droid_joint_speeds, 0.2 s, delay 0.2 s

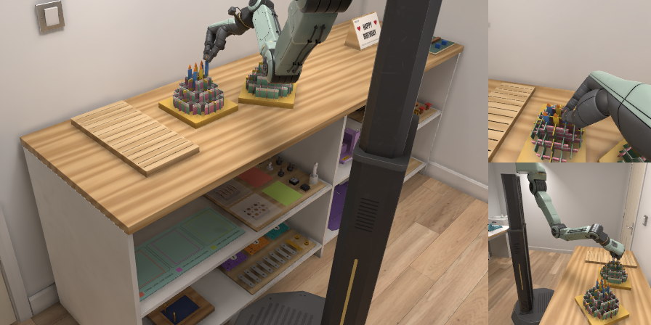R joints 58 36 72 39 -84 -12, 572 -463 208, 25 45 -86, 86 -52 -2, 0, tips 20 45 149, 23 61 150, 8 53 80, -13 50 72. Torso joints 737. Base. Camera -168 1098 914, 29 -78 -56, -93 -37 4

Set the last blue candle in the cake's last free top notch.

[0.00, -0.02, -0.11, 0.01, 0.10, -0.08, 1.00, 0.000, 0.000, 0.000, 0.000, 0.000, 0.000, 0.000, 0.000, 0.000, 0.000, 0.000, 0.000, 0.000, 0.000, 0.000, 0.00]
